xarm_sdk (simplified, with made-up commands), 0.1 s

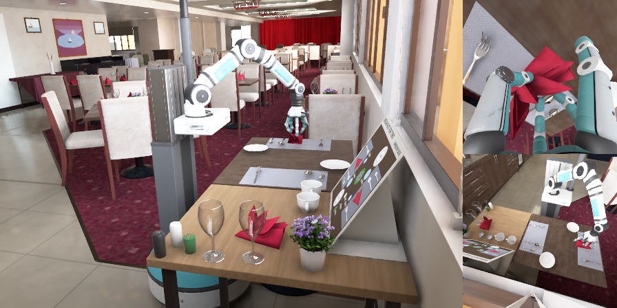R 515 410 114, -1 0 -100, -99 15 1, 45, tips 0 -32 146, 89 -29 145, 20 26 145, -15 21 146, -89 -29 145. Base. Camera 759 -1760 659, -28 91 -30, 96 28 -4
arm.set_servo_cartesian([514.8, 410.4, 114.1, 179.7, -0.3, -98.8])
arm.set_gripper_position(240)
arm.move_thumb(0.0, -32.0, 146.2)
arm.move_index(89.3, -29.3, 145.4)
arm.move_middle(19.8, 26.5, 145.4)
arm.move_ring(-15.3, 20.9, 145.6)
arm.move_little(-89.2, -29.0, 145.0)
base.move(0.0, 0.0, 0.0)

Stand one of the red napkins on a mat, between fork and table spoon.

arm.set_servo_cartesian([524.0, 459.0, 107.4, 179.6, -0.2, -93.1])
arm.set_gripper_position(160)
arm.move_thumb(0.0, -25.7, 144.0)
arm.move_index(89.5, -29.5, 144.9)
arm.move_middle(16.8, 22.5, 143.8)
arm.move_ring(-13.0, 17.8, 143.7)
arm.move_little(-90.2, -29.0, 145.0)
base.move(-0.1, 0.0, 0.0)
